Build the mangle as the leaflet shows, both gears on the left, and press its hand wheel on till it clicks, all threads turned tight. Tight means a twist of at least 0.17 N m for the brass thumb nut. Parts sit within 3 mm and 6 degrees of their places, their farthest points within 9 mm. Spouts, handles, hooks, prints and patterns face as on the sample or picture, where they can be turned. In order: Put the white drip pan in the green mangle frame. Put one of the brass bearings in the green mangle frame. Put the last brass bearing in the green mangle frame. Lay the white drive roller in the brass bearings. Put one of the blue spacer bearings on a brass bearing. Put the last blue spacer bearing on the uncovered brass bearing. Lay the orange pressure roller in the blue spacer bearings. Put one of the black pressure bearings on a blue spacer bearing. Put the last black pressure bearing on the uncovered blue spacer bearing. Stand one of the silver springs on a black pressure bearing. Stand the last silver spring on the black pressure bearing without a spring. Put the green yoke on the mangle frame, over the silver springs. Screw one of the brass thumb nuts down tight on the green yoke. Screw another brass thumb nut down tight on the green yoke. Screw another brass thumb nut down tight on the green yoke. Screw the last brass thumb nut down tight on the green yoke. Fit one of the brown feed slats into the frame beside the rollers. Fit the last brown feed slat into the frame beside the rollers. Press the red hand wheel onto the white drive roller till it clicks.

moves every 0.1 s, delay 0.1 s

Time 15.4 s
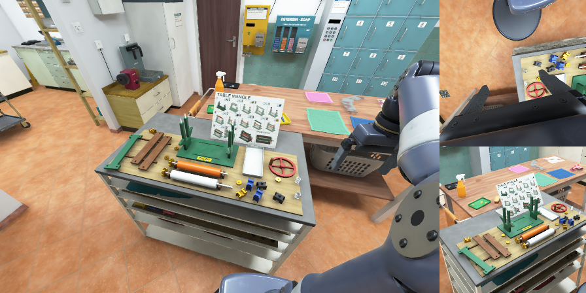C541 R598588324500600500401500513110e549530255

hold
B501503499
B503510498
B505520496
B508530494
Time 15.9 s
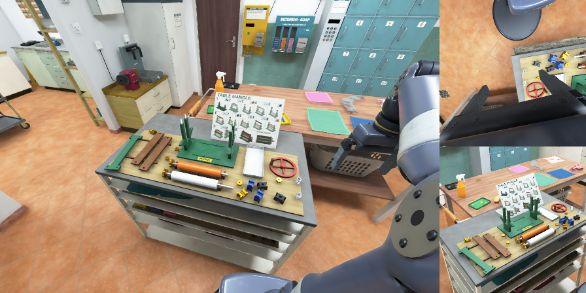C543 R591589326500600501401500513110e544531256

B510539492
B512547490
B514553489
B516557488
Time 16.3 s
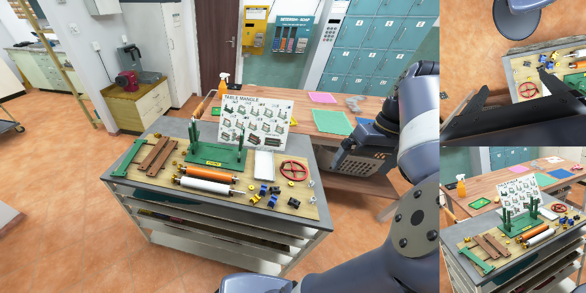C542 R593589327500600501401500514110e547531257

R500500500 B517563486
B517564486
B517565486
B517564487
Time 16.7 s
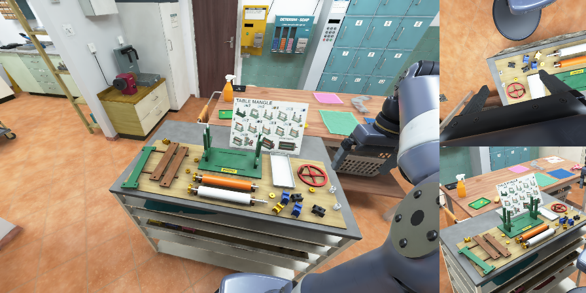C541 R586589330500600500401500514110e541531260

B517563486
B516559487
B515553488
B512546491
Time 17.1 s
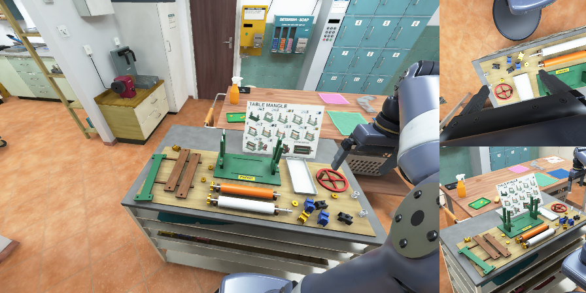C542 R590588327500600500401500515110e544530257

B510539492
B508529494
B506520495
B503510498
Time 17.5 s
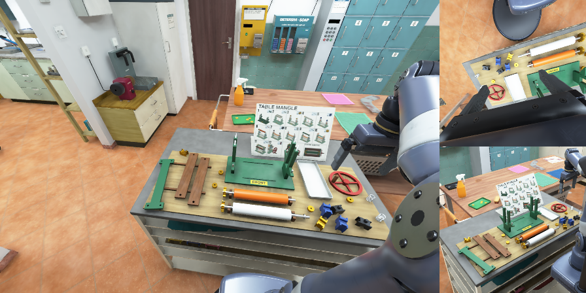C542 R592587327500600500401500514110e544529258

hold
hold
hold
hold
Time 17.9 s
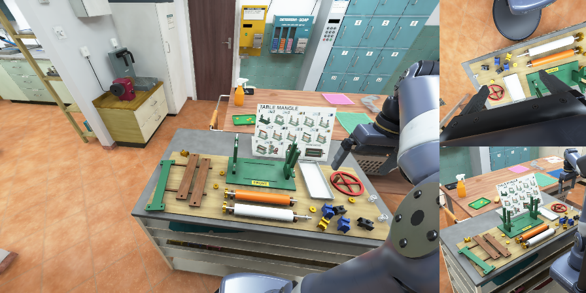C541 R597585325500600500401500515110e547527257

R503506507
R506514515
R509526524500499500500
R512535530
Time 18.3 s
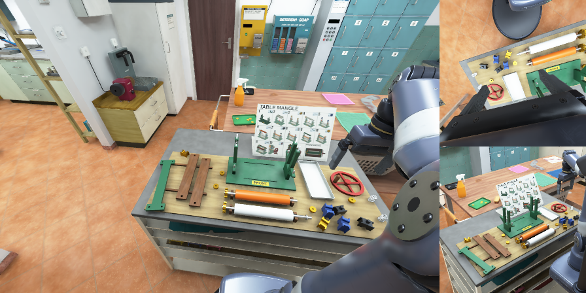C541 R598590330500600500401500515110e549527260

R513540533500499500500
R514541534
R513540533501499500500
R513541533
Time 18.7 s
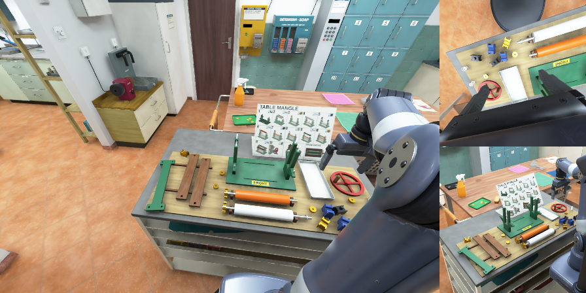C541 R604607344500600500401500514110e558530273

R513540533501499500500
R514540534501498500500
R513540533
R513541533
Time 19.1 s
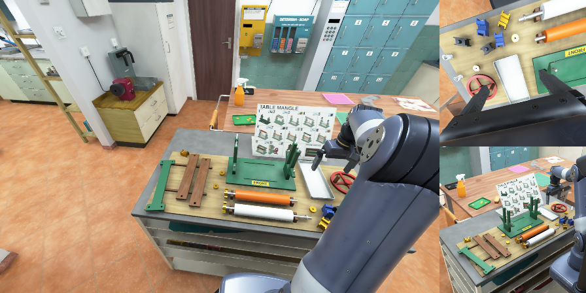C541 R610625359499600500401499511110e567537289

R512541532500499500500
R512539530
R509531522501499499500
R505521513
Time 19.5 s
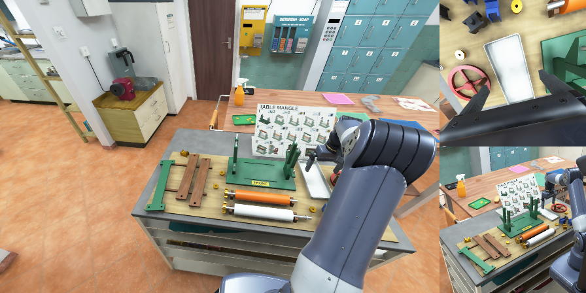C541 R615642372499600500401499510110e575549304

R502510505
hold
hold
hold
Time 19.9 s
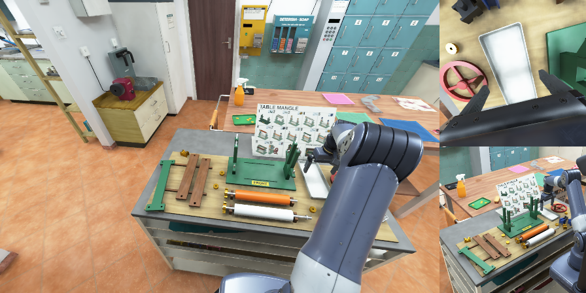C541 R616647375500600501401500510110e577553308

hold
hold
R500498499
R500498498
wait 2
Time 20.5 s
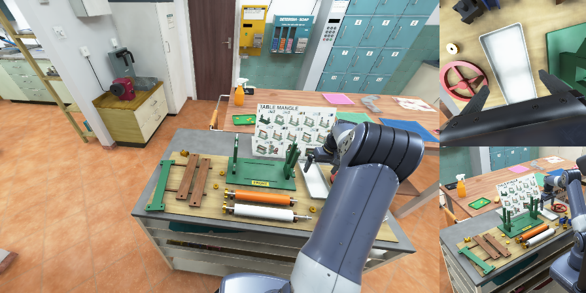C541 R616646374500600501401500510110e577553307

hold
R499509500
R498519501
R499525501
R499525500
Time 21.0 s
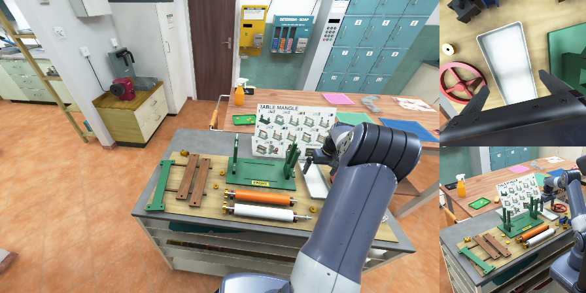C541 R616650375500600501401500510110e578554309

R500520499
R500512499
R500504499
hold
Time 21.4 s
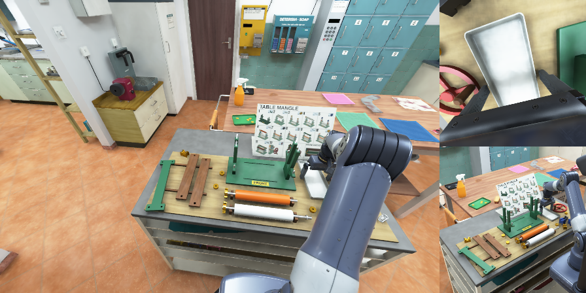C541 R616659375500600501401500510110e579557311

hold
R500499499500500500482
hold
hold
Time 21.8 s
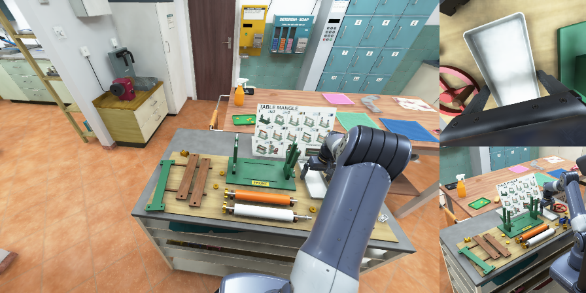C541 R616659375500600501401500510100e579557312

hold
hold
R499500499500500500494
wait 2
R500489499500502500500
R500478499500504500500
R500467500500507500500
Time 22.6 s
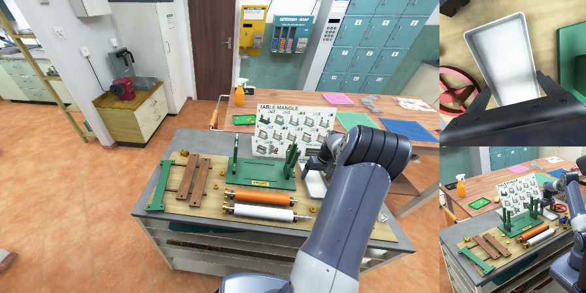C541 R616658375500600500401500511096e579557311

R500460500500511500500
R500451499500515500500
R500446499500519500500
R500443499500521500500
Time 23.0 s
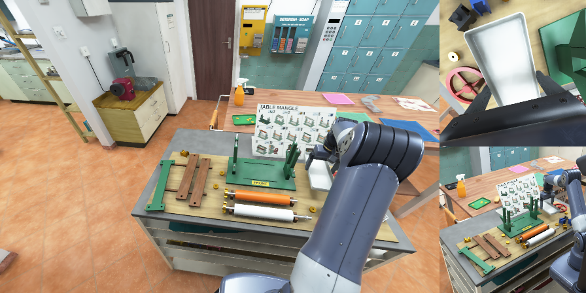C541 R616641375500600500404500527096e576551307

R500443499500521500500
R499443499500521500500
R497445500500522500500
R489450501500523500500
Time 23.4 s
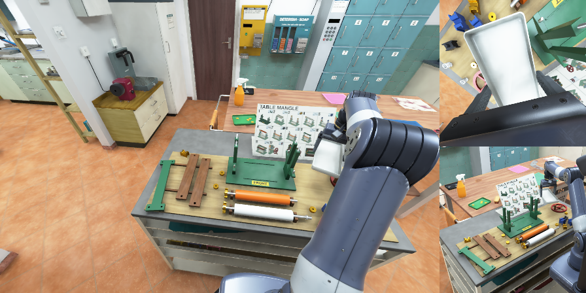C541 R616616375500600500417500556096e573547302

R480457503500524500500
R467468505500524500500
R456478507501524500500
R448489508501523500500
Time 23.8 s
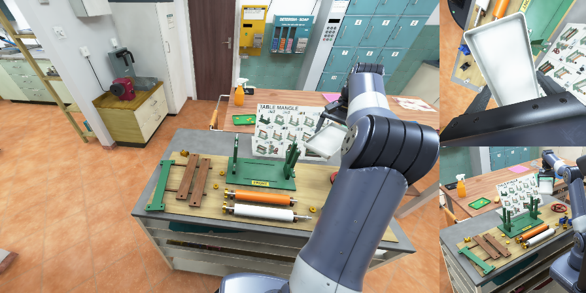C541 R607598376500600500443500582096e569544301

R446495508500522501500
R445498509500521501500
R446498508500521501500
R445499508500521500500
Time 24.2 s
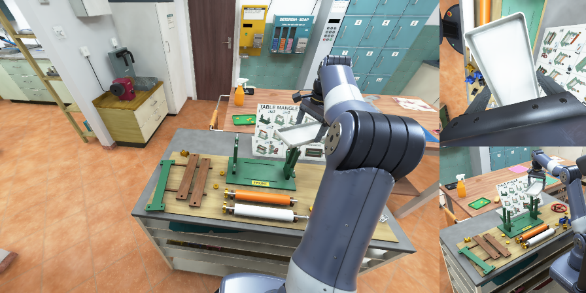C541 R584595381500600501473499596096e559541299

R447501508500521500500
R453509507501518501500
R462519506501515501500
R474525503500511500500
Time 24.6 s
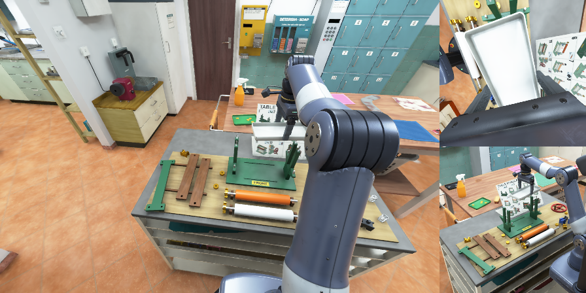C541 R561597384500600501503499600096e551540300

R485529501500506500500
R493531500500503501500
R498532500
R500533499
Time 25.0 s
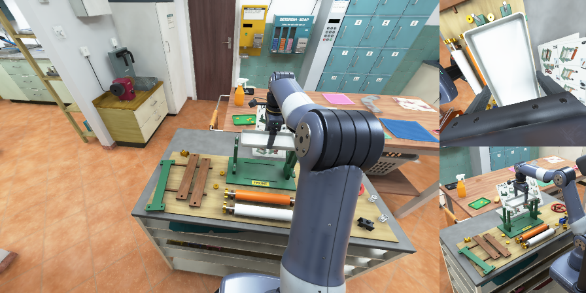C541 R553610386499600501514500599096e548541302

R500533498
R500533499
R501533499
R501533499
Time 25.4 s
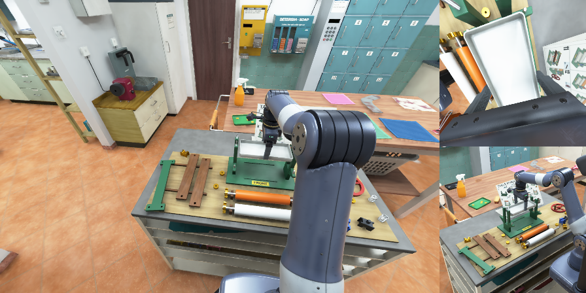C541 R553624386499600500515500599096e548543305

R501532499
R500533499
R500532498
R500528498
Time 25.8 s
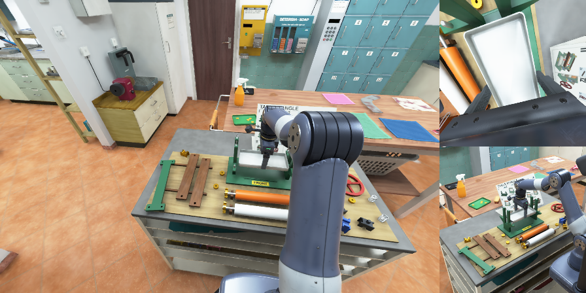C541 R553640386499600500515500599096e549546309

R500522499
R500512499
hold
R501498499
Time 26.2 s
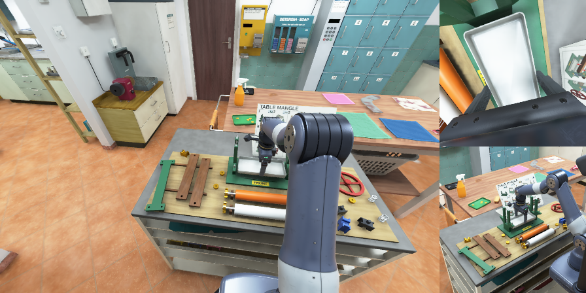C541 R553650386499600500515500599096e549549312

hold
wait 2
R500502499
R499507499501499500500
R499510499
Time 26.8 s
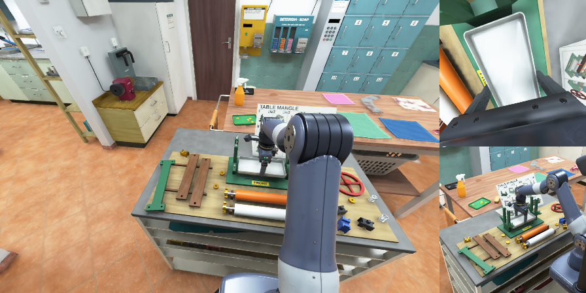C541 R553650386499600501515500599096e549549313

R500510498
R500509498
R500508499
R500505499
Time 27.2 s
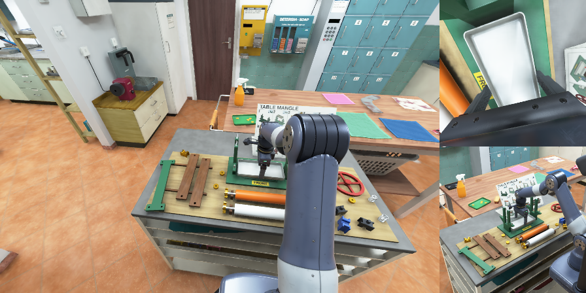C541 R553655386499600501514499599096e549550314

hold
hold
R500501499501500500510
R500501499501500500508
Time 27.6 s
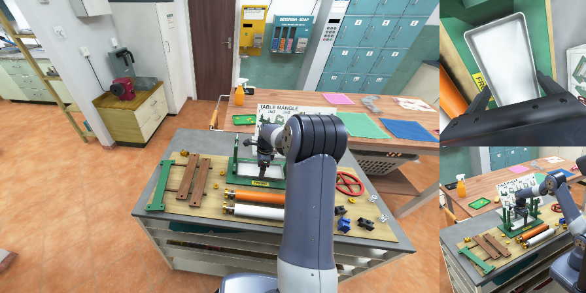C541 R553656386499600501514499599096e549551315

hold
hold
R501493499
R501484499
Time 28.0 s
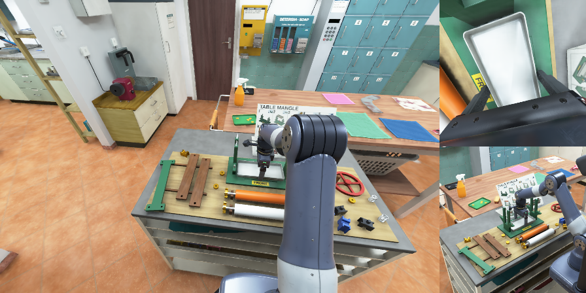C541 R552656386499600501514499599104e549551315

R501474499
R500467499
R501464499
R501463499
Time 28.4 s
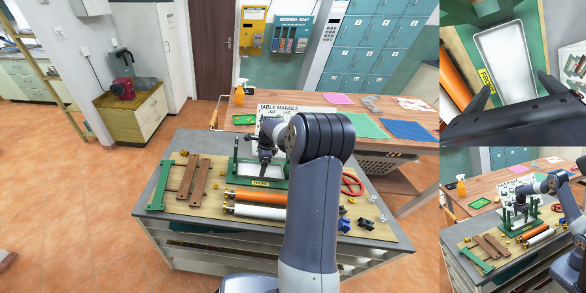C541 R553646386499600502514498599104e549547311

R499462500
R497463501
R488465503500501502460
R475467507501503504460
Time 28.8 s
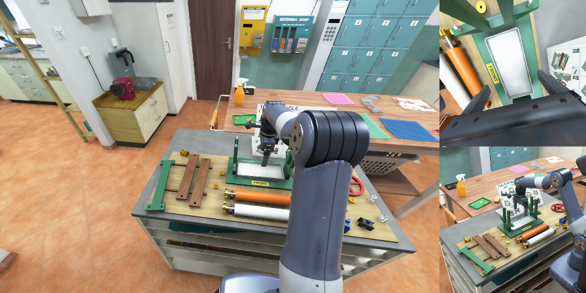C541 R552630386499600502514498599104e548544306

R464469511503504506460
R458471513503504507460
R457472514503504507460
R456472514503504507467
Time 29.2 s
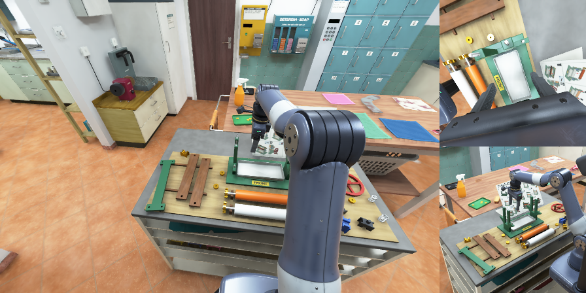C541 R538617391492600505519497598073e544543305

R456472514503504508500
R455471514503504508500
R455478514503504508500
R455489514503504509500
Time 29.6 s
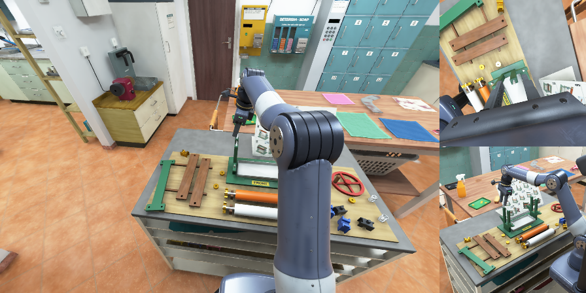C541 R518604398481598510525495597040e539545308

R456506514503505509500
R459523513503505509500
R463534511502504508500
R466536511502503508500
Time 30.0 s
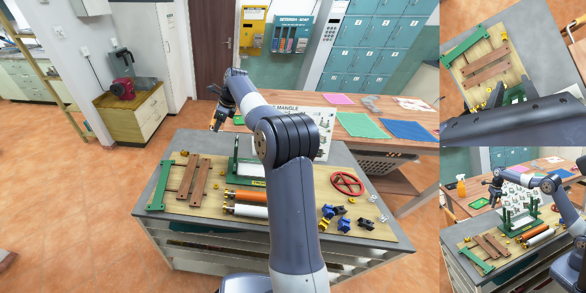C541 R499607404470594515533495594040e533549312

R466537511502504508500
R465537510503504508500
R464536510503504508500
R465535511502504508500
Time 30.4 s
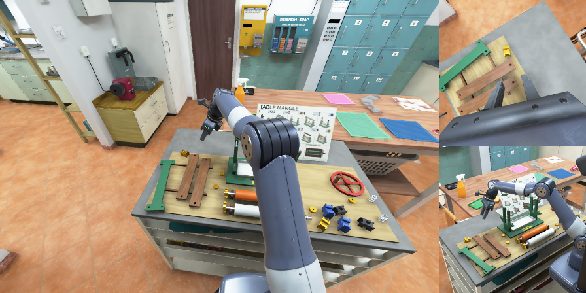C541 R483623409461590520538496592040e528555317

R466535511502503508500
R466536510502503508500
R472530509502503507500
R481523506501502505500
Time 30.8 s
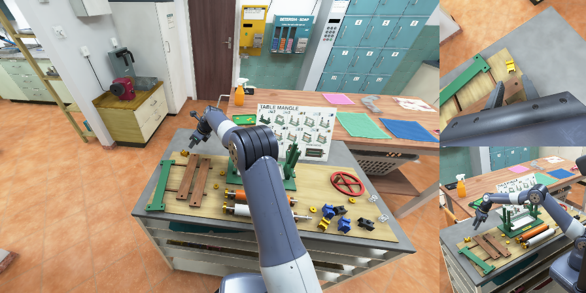C541 R468639415452584524543499590040e522565323

R491513503
hold
R500500499
hold
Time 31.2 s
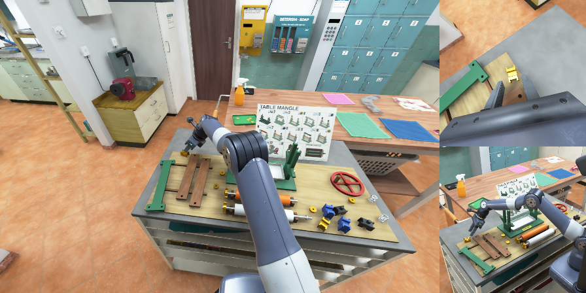C541 R462646417449582526545500589040e519570326

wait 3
R502498499
hold
R502499499
hold
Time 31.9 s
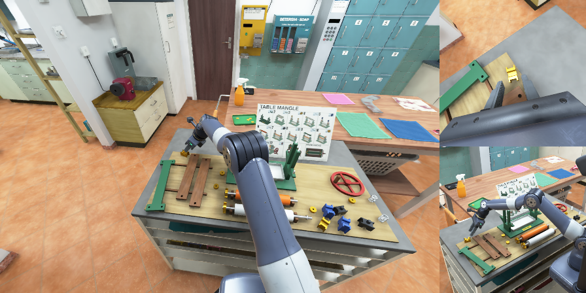C541 R462646417449582526545500589040e519570326

hold
R497507500
R493517501
R491523502
R492523502
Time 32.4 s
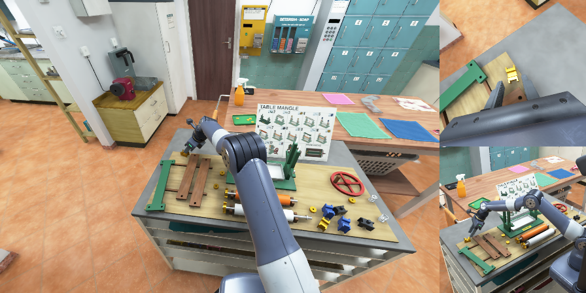C541 R460650417449582526545500589040e518573327

R495517501
R497511500
hold
hold
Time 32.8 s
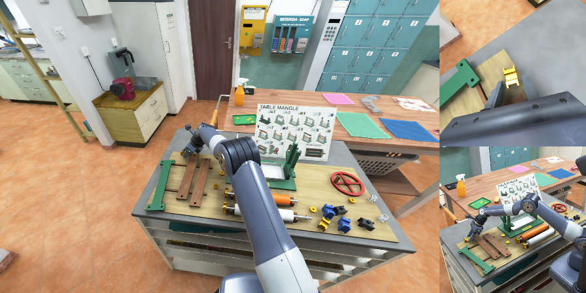C541 R458658418449582526545500589040e516578330

R501498499500500500479
hold
hold
hold
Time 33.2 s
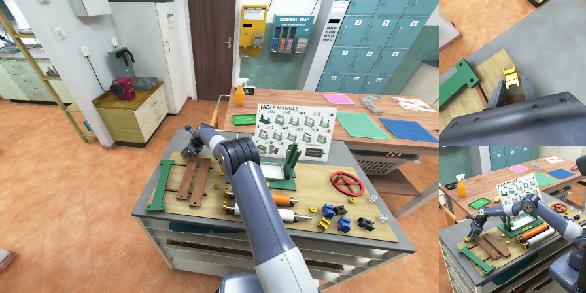C541 R458658418449582526545500589030e516578330

hold
hold
hold
R501499499500500500490
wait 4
R501489499
R501479499
R503470499501501500500
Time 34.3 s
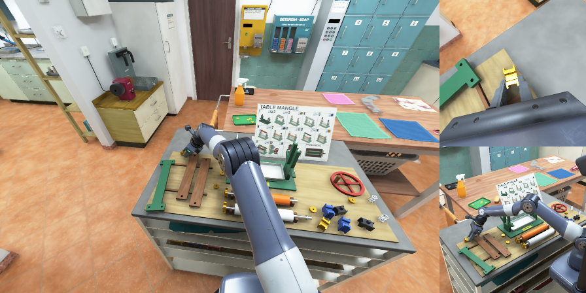C541 R458657418449582525545500589025e516578330

R505468498500502500500
R508467497499502500500
R512467496499503500500
R520465493499506499500
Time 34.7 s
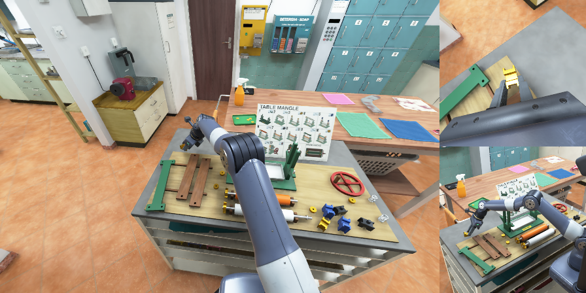C541 R460644418450582526547501588025e518571326

R527464491499508498500
R535464489498510498500
R540468487497512498500
R543469486497513498500
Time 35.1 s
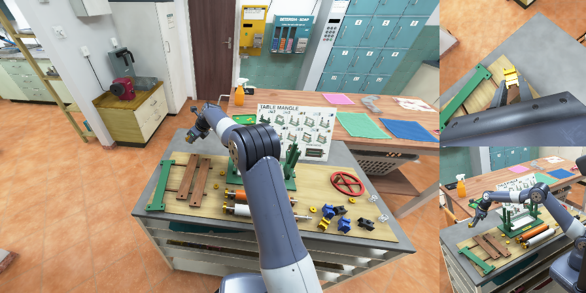C541 R471630414455584530557501582025e523559319

R544470486498513497500
R544470486498513498500
R546469486499514498500
R545470486499514498500
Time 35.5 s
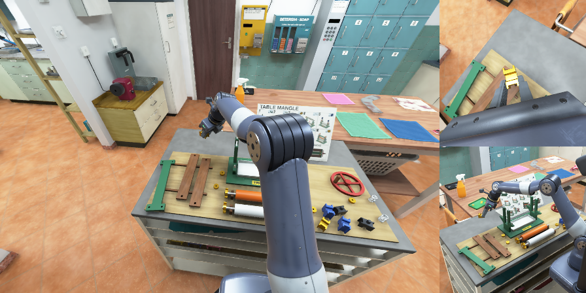C541 R489617409464586535572502569025e531547308

R545470485499514498500
R546471485500514499500
R546474486500513499500
R548478485500514499500
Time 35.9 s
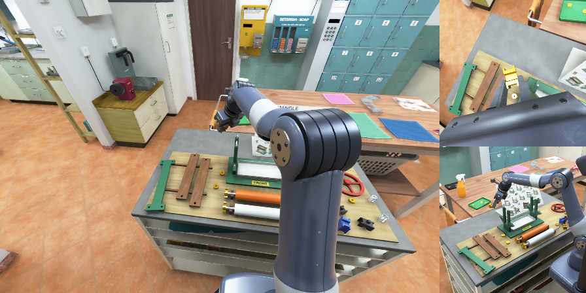C541 R509605403474587541585501552025e538538296

R549484484501514499500
R551489484501514499500
R553493484501514499500
R553498484502514500500
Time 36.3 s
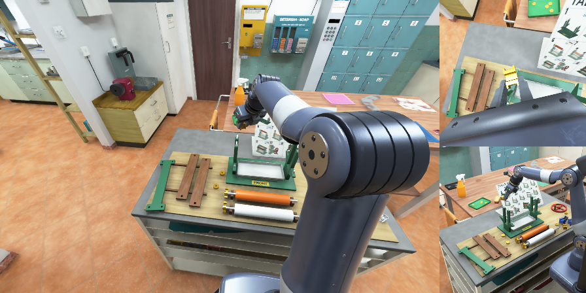C541 R530597396484587546594500534025e543533286

R552500483503514500500
R553501483503514500500
R553501483503513500500
R553502483503513500500
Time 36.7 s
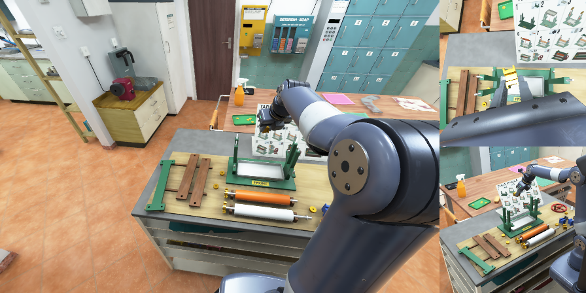C541 R553597389494586551599499513025e547530277

R552502484503513500500
R548503485503513501500
R542506486503511501500
R530508490503508500500
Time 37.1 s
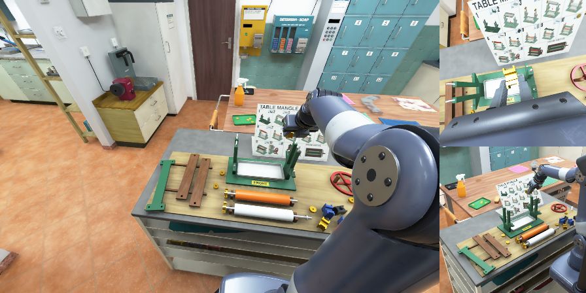C541 R575599382503583555600500494025e550529271

R518509494502505500500
R509507497
hold
hold
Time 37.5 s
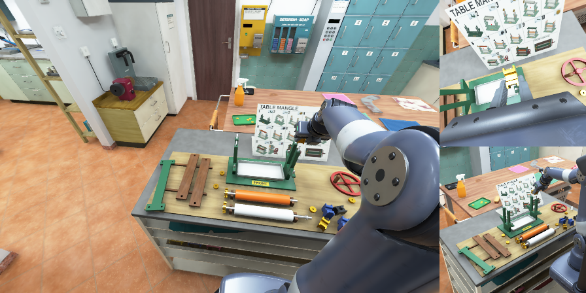C541 R584603379508582557599501485025e551529270

hold
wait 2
R499499500
hold
hold
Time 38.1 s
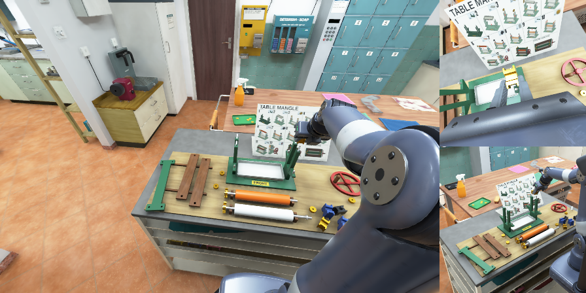C541 R584603380508582557599501485025e551529271

hold
R500504499
R500509499500500499500
R500513499
R500515499
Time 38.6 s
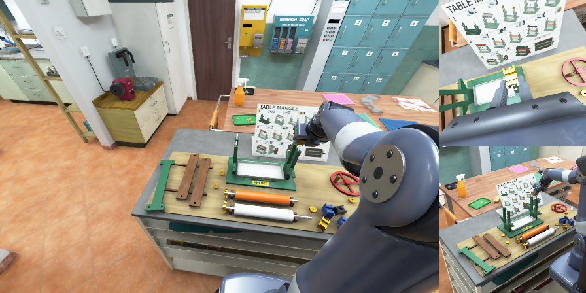C541 R584605380508582557599500485025e551529271

R501524499
R501533499
R500538499
R500538499
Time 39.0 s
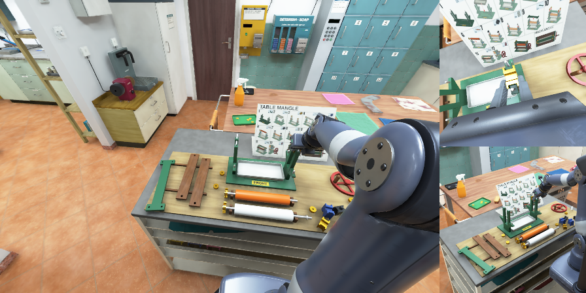C541 R584617380508582557599500485025e553530275

R500538499
R500536499
R500533499
R500527499
